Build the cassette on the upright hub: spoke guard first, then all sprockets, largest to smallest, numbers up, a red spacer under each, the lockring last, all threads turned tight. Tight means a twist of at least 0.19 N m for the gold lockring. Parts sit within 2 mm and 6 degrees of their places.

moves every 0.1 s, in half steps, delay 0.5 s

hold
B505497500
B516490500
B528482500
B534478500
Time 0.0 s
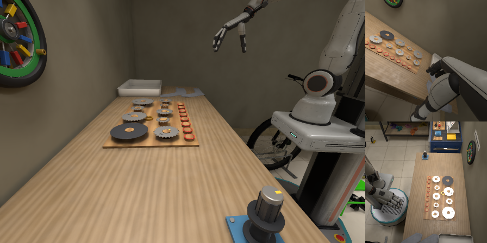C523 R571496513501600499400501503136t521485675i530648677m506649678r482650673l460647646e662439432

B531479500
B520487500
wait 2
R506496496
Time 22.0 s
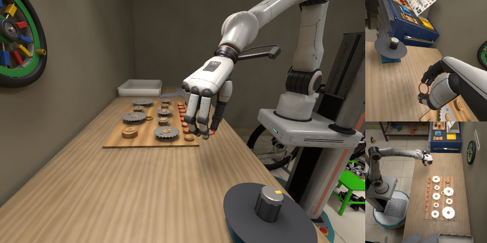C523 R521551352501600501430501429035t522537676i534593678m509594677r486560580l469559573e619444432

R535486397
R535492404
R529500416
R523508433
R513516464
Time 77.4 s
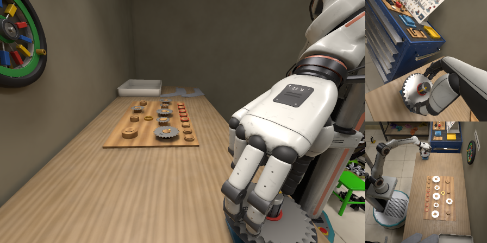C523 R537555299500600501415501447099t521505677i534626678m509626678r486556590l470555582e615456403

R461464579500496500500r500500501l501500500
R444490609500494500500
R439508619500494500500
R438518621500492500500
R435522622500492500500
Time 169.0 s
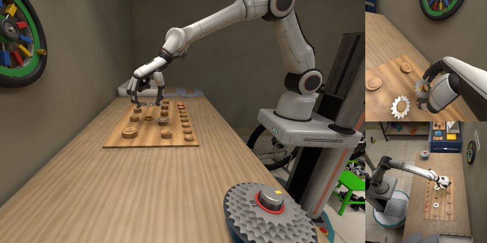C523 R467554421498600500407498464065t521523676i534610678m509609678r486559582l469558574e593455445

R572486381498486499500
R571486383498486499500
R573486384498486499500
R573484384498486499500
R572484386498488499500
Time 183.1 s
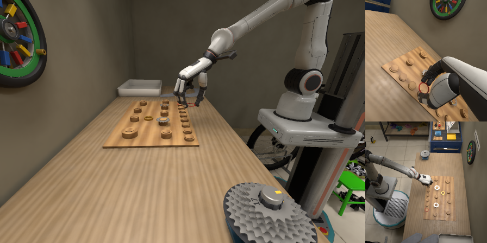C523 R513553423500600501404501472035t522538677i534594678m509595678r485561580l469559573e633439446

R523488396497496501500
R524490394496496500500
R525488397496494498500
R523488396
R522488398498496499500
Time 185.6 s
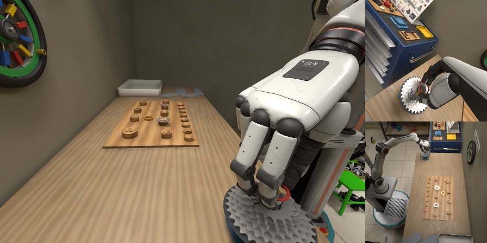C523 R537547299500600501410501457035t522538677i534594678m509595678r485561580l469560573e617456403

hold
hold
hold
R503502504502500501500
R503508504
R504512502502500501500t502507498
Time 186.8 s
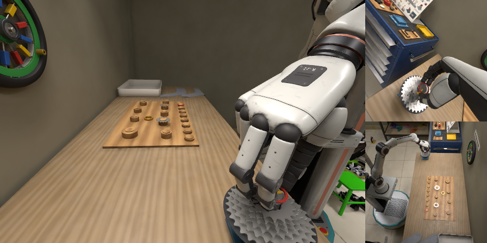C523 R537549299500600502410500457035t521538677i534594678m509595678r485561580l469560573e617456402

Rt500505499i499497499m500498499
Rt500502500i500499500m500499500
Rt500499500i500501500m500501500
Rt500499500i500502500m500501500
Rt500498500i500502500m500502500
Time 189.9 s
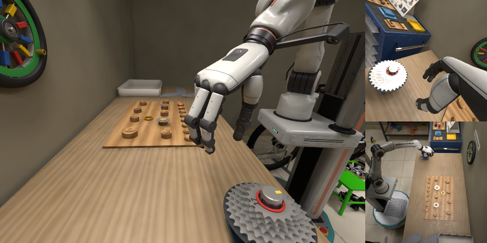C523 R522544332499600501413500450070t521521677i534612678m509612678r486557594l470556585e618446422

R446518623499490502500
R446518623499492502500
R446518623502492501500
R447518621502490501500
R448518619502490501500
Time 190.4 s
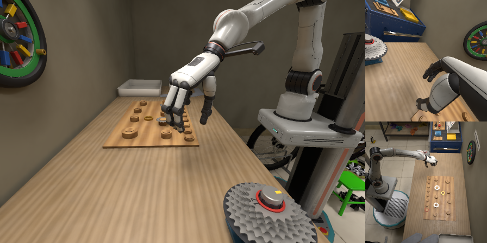C523 R508549364500600500418500443070t521521677i534612678m509612678r486557594l470556585e616444433

R451520612500492500500
R457524601500494500500
R468530578502496501500
R479534554502496501500
R489532528
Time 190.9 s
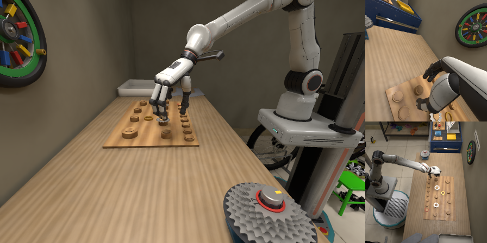C523 R493555397499600499423499436070t521521677i534612678m509612678r486557594l470556585e607447441

R497526512
R503512504
R504504502
hold
hold
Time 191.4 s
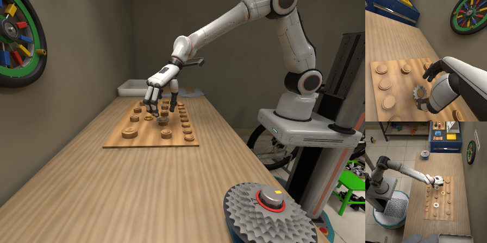C523 R482562421500600498428498431070t521521677i534612678m509612678r486557594l470556585e596453448

hold
hold
R503496499
hold
R503498499
hold
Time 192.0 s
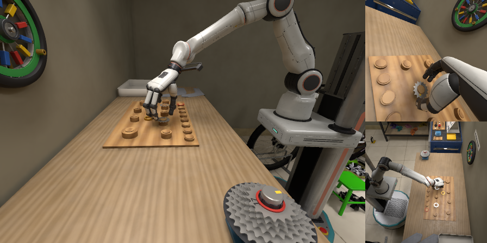C523 R482566423500600498428499431070t521521677i534612678m509612678r486557594l470556585e594454449

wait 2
R502510501
R502520501
R502522501
R502516501
R502510501
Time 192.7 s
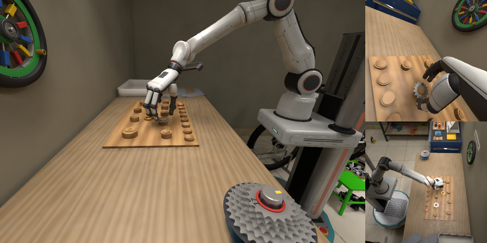C523 R482566422500600498428499431070t521521677i534612678m509612678r486557594l470556585e594454448

R502506501
hold
hold
Rt500504500i500497500m500497500
Rt500507500i500495500m500495500
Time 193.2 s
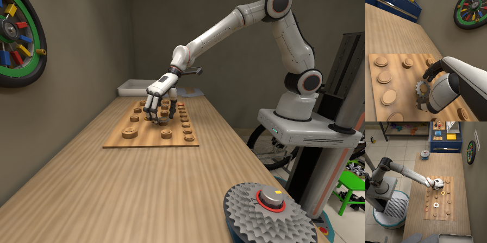C523 R482571422500600498428499431070t521521677i534612678m509612678r486557594l470556585e592455448

Ri500495500m500495500
Rt500505500i500495500m500495500
Rt500499500i500495500m500499500
Ri500494500
Rt500504499i500499499m500498499r500500499l500500499
Rt501509499i499500499m500497499r500500496l500500496
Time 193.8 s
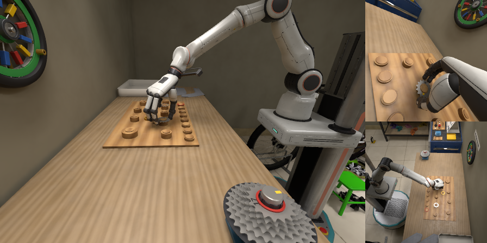C523 R482571422500600498428499431061t521525677i534608678m509608678r486557594l470556585e592456448

Rl501500496
Ri499498500r500500496l501501496
Rt500506499i500497500r500500496l501501496
Rt500505499r500501496
Rm500496500r500501496l500501497
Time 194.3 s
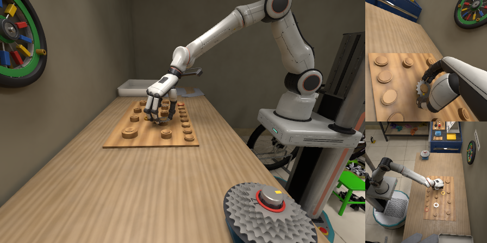C523 R482571422500600498428499431058t521526677i534604678m509606678r486557593l470556584e592456448

R502496501r500501496l500501497
R502486501
R503470499m500497499r500502498l500501498
R506452492499504502500
R513438477499510502500r499502498
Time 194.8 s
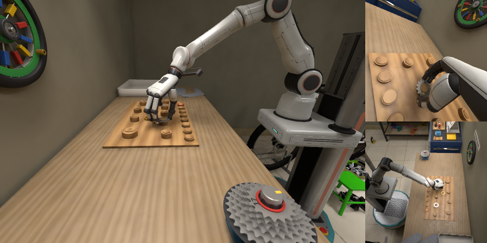C523 R482571422500600498428499431057t522527676i534605678m509606678r486557586l470557578e592456448

R528438447500514500500
R539450417501518498500
R549466397500520500500
R554478391500520500500
R551484396500518500500
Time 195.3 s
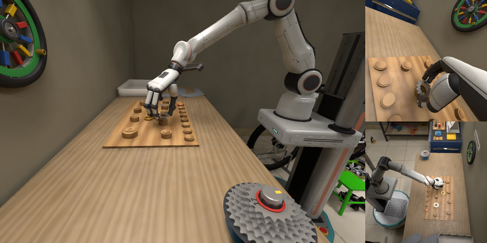C523 R482564421499600498426498433057t522527676i534605678m509606678r486559582l469559575e595454448

R543484410500516500500
R539484417498516499500
R540486420498516499500
R540486420500516500500
R539486421500516500500
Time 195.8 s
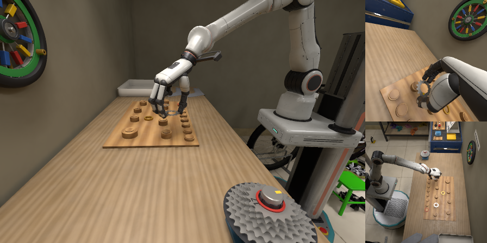C523 R494554396499600499415498447057t522527676i534605678m509606678r485560581l469559574e609446441

R542486416498516499500
R545486410498518499500
R548484403500520500500
R552482394500522500500
R557482385498524499500
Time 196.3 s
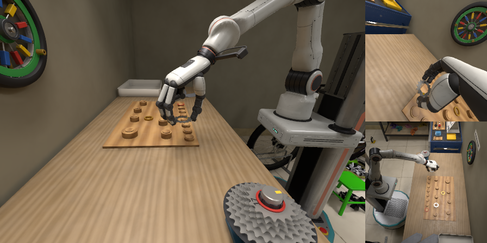C523 R504551373498600500408498460057t522527676i534605678m509606678r485560581l469559574e617444434

R558482382500524500500
R556482383500522500500
R557484379498522499500
R556488387498520499500
R552492394500518500500
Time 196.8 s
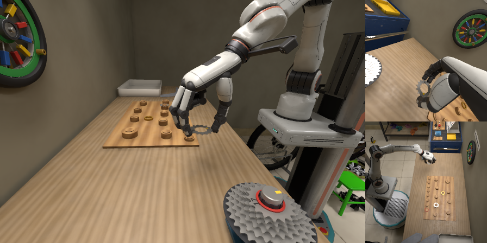C523 R516547346498600500402498479057t522527676i534605678m509606678r485560581l469559574e619445426

R545498409500518500500
R538508425498516499500
R528514447498512499500
R515518474
R504516491
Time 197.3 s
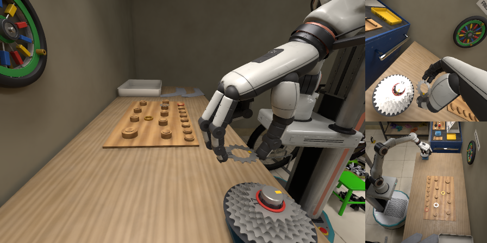C523 R531543314498600500400498500057t522527676i534605678m509606678r485560581l469559574e618453407

hold
hold
hold
hold
hold
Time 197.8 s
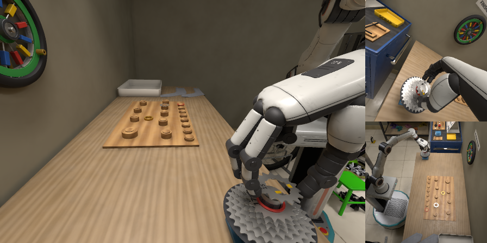C523 R538547298498600501401498512057t522527676i534605678m509606678r485560581l469559574e617464391

Rt499506500
R502498505
hold
R501498503
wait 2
R499500502500502500500
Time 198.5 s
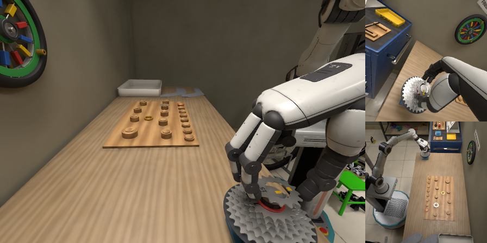C523 R538547298498600500401498511057t521527676i534605678m509606678r485560581l469559574e617464391

R496504503
R498508504
R497508505
R500506504
R500504504
R501502503
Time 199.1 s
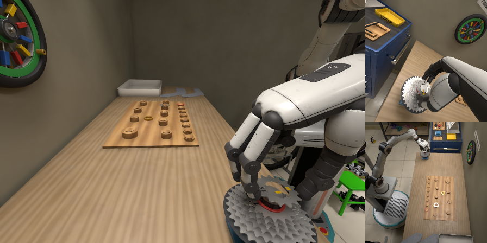C523 R538547298498600500401498512057t521527677i534605678m509606678r485560581l469559574e617464391

hold
hold
hold
R502502501
R502504501
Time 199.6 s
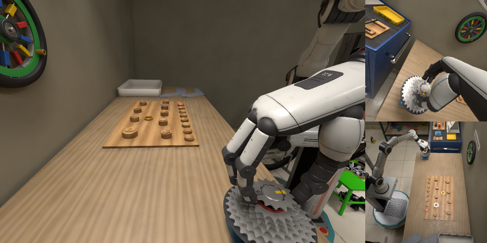C523 R537550299498600501401498512057t521527677i534605678m509606678r485560581l469559574e616465391

hold
R501500503t501506499m500496499
hold
hold
R503496504
hold
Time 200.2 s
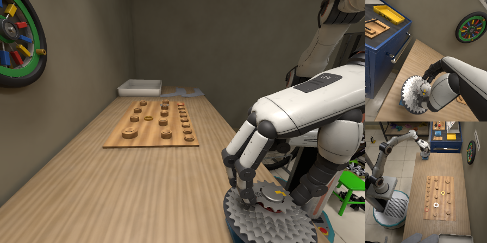C523 R537551299498600501401498512057t521527677i534605678m509606678r485560581l469559574e616465391

hold
hold
Rt500504499i500498500m500497499
Rt500501500i500499500m500499500
Rt500499500i500501500m500501500
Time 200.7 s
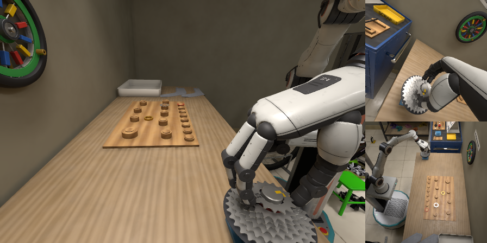C523 R537551299498600501401498512057t521527677i534605678m509606678r485560581l469559574e616465391

Rt500499500i500502500m500502500
Rt500499500i500503500m500502500
Rt500498500i500503500m500503500
Rt500496500i500504500m500504500r500499502l500499502
Rm500503500l501497504
Rr500498509l500499503
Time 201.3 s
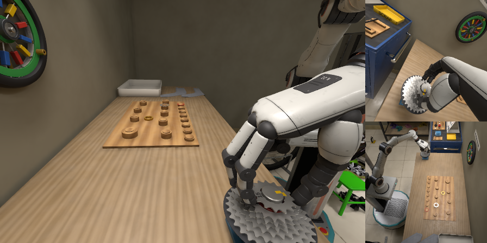C523 R537551299498600501401498512059t521526677i534605678m509606678r485560581l469559574e616465391

Rl502497505
Rr500499506
Rr500500503l501498504
Rr500500503
Rl500500502
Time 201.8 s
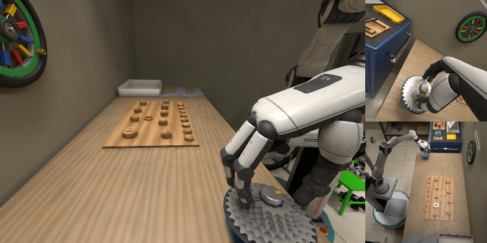C523 R537551299498600501401498512067t521522677i534610678m509611678r485559583l469557576e616465391

Rl501501502
R501496503
R501484503
R500470504t500503500i500497500m500497500
R499458517t500505500i500495500m500495500
R495454539t500505500i500495500m500495500
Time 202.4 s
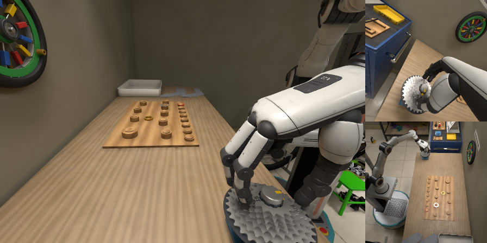C523 R537551299498600501401498512068t521521677i534611678m509611678r486557593l469554583e616465391

R487466574500498500500t500505500i500495500m500495500
R479488605t500504500
R477502624501498498500r500500499
R476506630t500501500m500499500r500499500
R474508634500498500500t500502500i500499500m500499500
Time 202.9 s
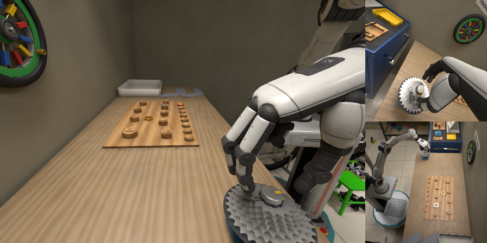C523 R537544301498600500401498512061t521525677i534607678m509607678r486557594l470555584e617463393

R475510632t500501500i499500500
R475510632503498499500
R475510632503498499500r500501500
R474510634502498501500
R475512637502498501500i501500500
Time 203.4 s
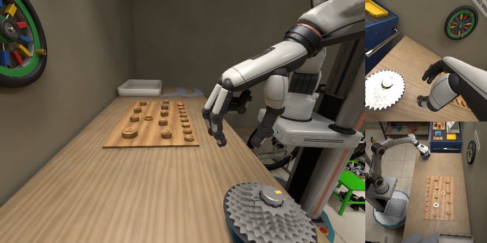C523 R531543331499600500400499510053t521529677i534603678m509603678r486557594l470555584e621449413

R475510632502498501500
R475510632502498501500
R474510634502498501500
R476510635503498499500
R475510632503498499500
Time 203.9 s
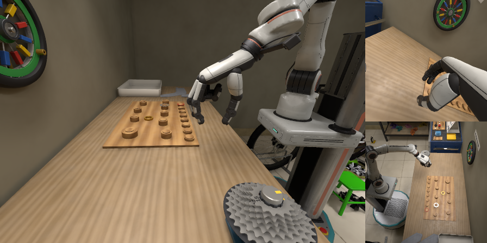C523 R524546367499600500400499507051t521530677i533603678m509603678r486557594l470555584e628441432

R474510634502498501500
R475512637502498501500
R475510632502498501500
R476510630
R477510628502498501500
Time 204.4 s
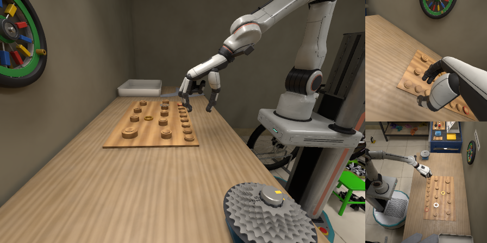C523 R518550403500600500400500504051t521530677i534603678m509603678r486557594l470555584e636439443

R478510625
R478510622502498501500
R476512626504498500500
R477512628504498500500
R478514627502498501500
